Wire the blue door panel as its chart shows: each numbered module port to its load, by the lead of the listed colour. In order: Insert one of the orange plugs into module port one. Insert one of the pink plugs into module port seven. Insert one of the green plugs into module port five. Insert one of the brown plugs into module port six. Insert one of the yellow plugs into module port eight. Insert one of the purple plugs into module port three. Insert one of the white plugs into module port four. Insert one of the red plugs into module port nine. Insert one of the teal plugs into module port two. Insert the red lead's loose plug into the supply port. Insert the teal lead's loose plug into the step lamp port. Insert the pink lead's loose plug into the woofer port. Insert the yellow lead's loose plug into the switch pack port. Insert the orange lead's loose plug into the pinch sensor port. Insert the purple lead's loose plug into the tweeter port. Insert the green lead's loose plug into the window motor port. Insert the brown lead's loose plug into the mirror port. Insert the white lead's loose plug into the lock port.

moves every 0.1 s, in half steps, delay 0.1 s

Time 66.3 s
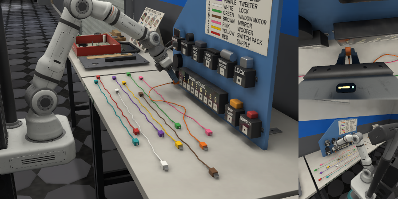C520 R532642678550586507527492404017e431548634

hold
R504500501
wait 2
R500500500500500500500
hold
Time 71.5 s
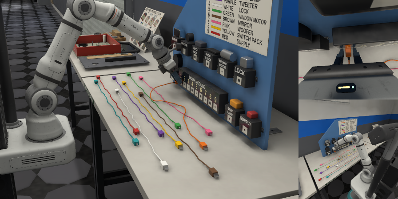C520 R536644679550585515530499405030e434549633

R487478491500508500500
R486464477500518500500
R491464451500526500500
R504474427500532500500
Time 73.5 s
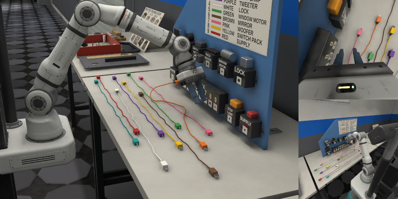C520 R551637590533586461423500436030e445553612

R517514409498538501500
R513526424499536498500
R508544444499532498500
R504554466498526501500
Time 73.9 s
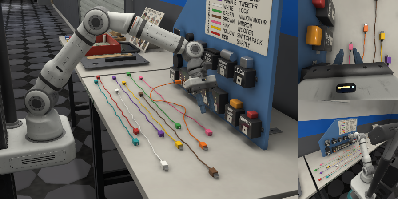C520 R554640570520586453409500460030e455560606

R502552483498520501500
R499538496499514498500
R498518501
R500504500500500500500
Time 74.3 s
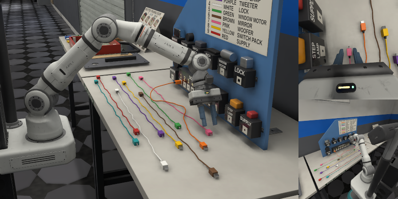C520 R555651566513586450403500475030e461566604

hold
hold
hold
R498510499
R495522497500498500500
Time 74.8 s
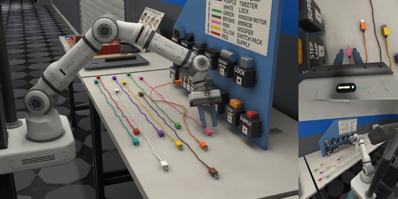C520 R555651566513586450403500475030e462566604

R497526497
R499522498
R500514500
hold
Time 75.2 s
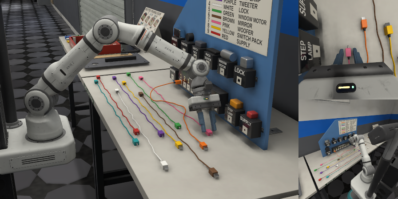C520 R554657565513586450403500474030e463567604

hold
R500498500500500500470
hold
hold
hold
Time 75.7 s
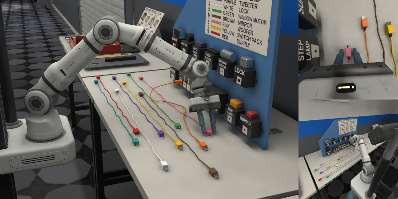C520 R555657565513586450403500474025e463567604

hold
hold
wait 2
R500484500500494500500
R500464500500486500500
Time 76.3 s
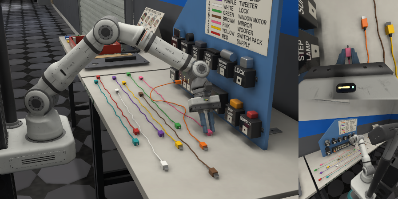C520 R555657565513586450403500474017e463567604

R501442502500476500500
R503428505500468500500
R503426510500464500500
R500432515500462500500
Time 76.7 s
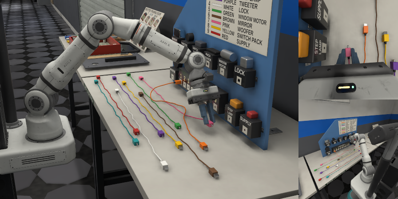C520 R555644566523586454411500455017e454559604

R497444521500462500500
R495454528500462500500
R491466536500462500500
R490474542500462500500
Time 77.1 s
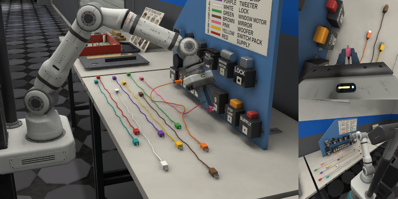C520 R555633570534586461424500434017e447554604

R488486551500462500500
R486496557500462500500
R483500560500462500500
R483500560500462500500
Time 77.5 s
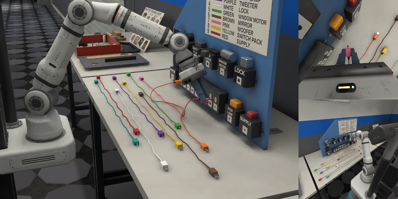C520 R551630582544585473449499414017e437548607

R483502560502464499500
R483502560502464499500
R481504561500462500500
R481502561500462500500
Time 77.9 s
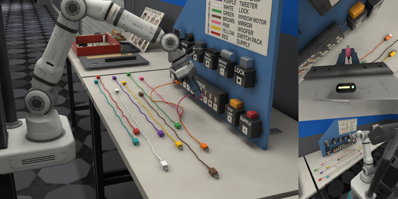C520 R548630595551585487475500403017e431545609

R485504560500462500500
R486508557501462502500
R494518549501464502500
R502526539500466500500
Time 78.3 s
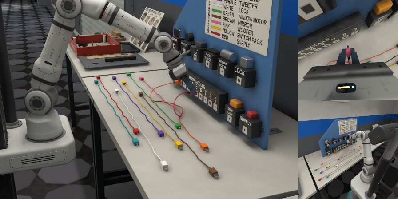C520 R544632607552585499499499400017e429544610

R511540528500468500500
R518546520500472500500
R518540512502478499500
R514530507500484500500
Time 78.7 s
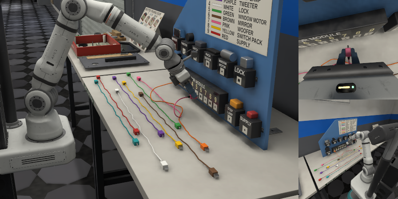C520 R547641614550586512524500403017e436547610

R507516502499490498500
hold
R498500501500500500500
hold
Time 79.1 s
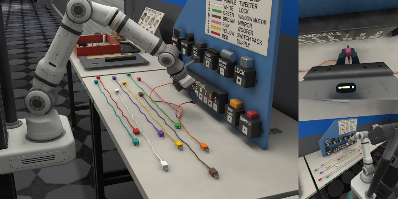C520 R548643614550585515530499405017e438548609

hold
hold
R514498505
R525498508
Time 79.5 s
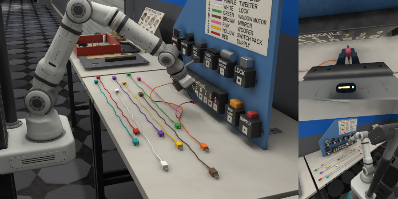C520 R548644614550585515530500405017e438548609

R527500507
R522498507
R518500506
R516500506
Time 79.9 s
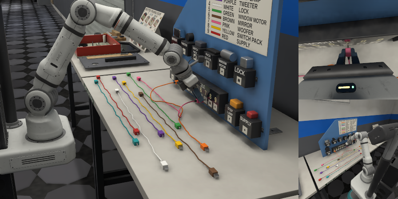C520 R554643616549586515530500405017e442551610

R516500506
R518500506
R518500506
R514500505
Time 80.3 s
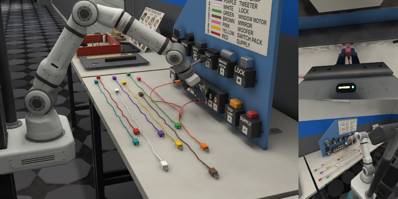C520 R555643616549586515530500405017e443552610

R507500502
R502500501
R500500500
R496500499
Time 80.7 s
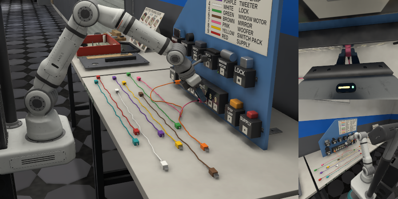C520 R555643617549586515530500405017e443552610

hold
hold
R500498500500500500500
hold
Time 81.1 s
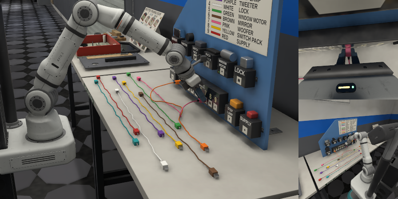C520 R555643617550585515530499405017e443551610

hold
hold
R498498501500500500513
hold
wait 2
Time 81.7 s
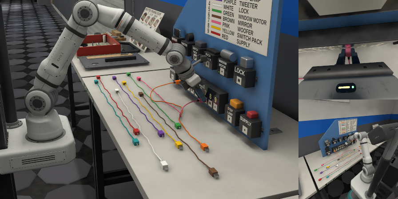C520 R555643617550586515530499405022e443551610

hold
R495490497500506500500
R488476493500512500500
R479458491500522500500
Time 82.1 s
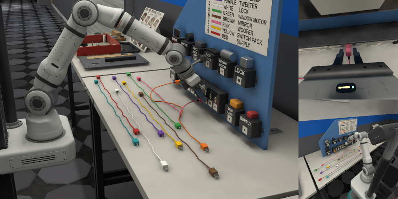C520 R555642616550585514527499404030e441550610

R474446488500530500500
R471444483500536500500
R471450477501538502500
R472464470501538502500
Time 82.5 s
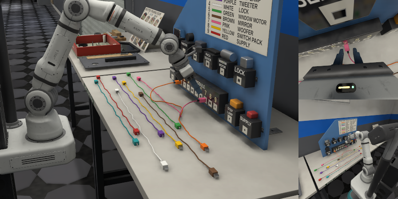C520 R550632614552585504508499400030e433546611

R472476466500540500500
R471490462500540500500
R472500458500538500500
R473506453500538500500
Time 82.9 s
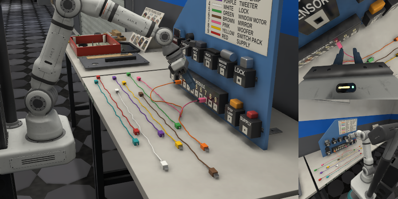C520 R544627606551586489479500402030e427543612

R471508452500540500500
R471508454500540500500
R471510454501538502500
R471510454501538502500
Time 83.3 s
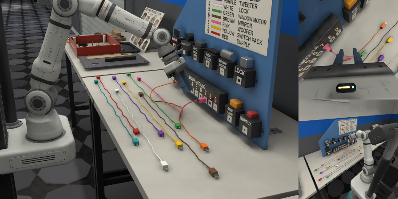C520 R538628596546585475452500412030e425543611

R471510454500538500500
R473514460500538500500
R476520465500536500500
R480528472500534500500
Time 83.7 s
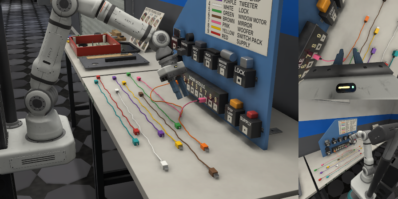C520 R531631586535586463427500431030e426543610

R484536477500534500500
R488542485498532501500
R493546489498530501500
R495550495500528500500
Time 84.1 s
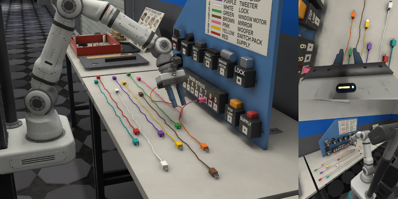C520 R528638582527586456414500449030e430545610

R495552497500526500500
R496546499500522500500
R498534501500518500500
R498520501
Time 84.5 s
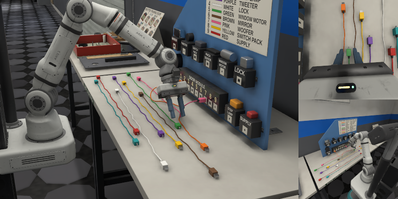C520 R527650581517585451405500468030e440549611

hold
hold
hold
hold
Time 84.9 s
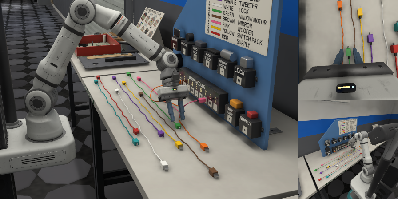C520 R527651581516585450405500470030e440550611

R500512500
R500526500
R500532500
R500524500
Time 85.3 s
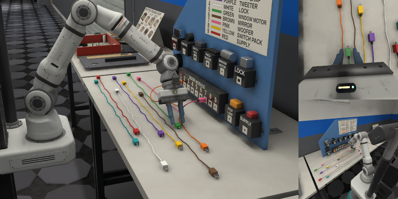C520 R527655581515585450405500470030e442550611

R498512501502500499500
hold
R500504500
hold
R500504500501500502470
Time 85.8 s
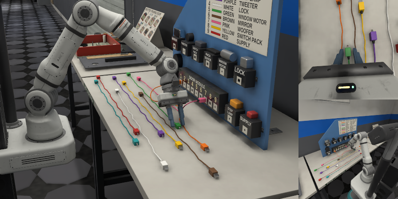C520 R527657581516586451405500470030e443551611

hold
R500504500500500500500
R498504499
hold
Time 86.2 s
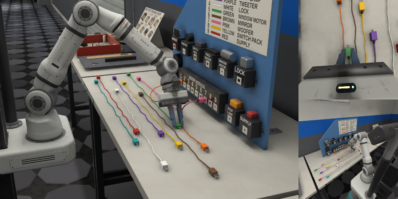C520 R527657581516586451405500470017e443551611

hold
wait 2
R499486498501494502500
R500466500501484502500
R503438503500476500500
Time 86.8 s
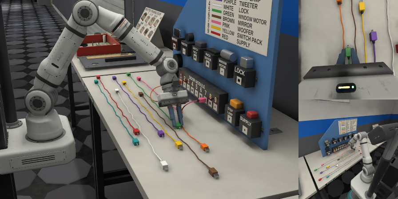C520 R527656581516586451405500468017e442551611

R504424507500470500500
R504422514500464500500
R504430522500462500500
R506440530499462498500
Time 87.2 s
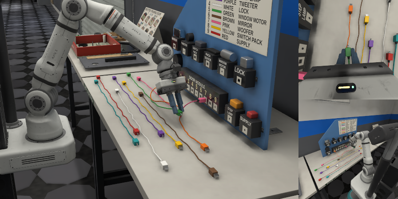C520 R528640583528586457416500445017e429544611

R508450537500464500500
R508462547500464500500
R508472556500462500500
R507484560500462500500
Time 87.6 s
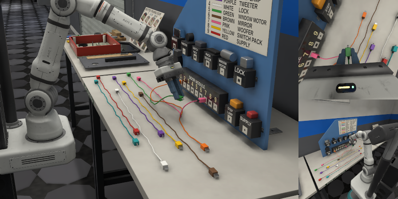C520 R529631591538586465432500427017e422542611

R509490566500462500500
R508494570500462500500
R508496570500462500500
R506494569502462499500
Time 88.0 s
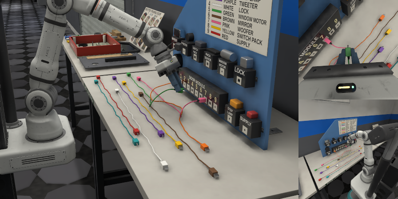C520 R531628607547586478458499409017e418541614

R506494569502462499500
R508496568500464500500
R509502566500464500500
R513512559500464500500
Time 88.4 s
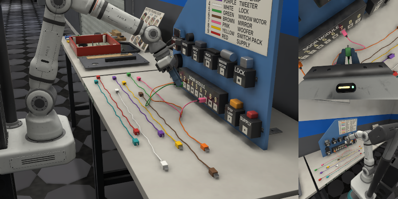C520 R532627621551586491485499401017e418540615

R515520548502466499500
R519530541502468499500
R521538532499468498500
R525548524499470498500
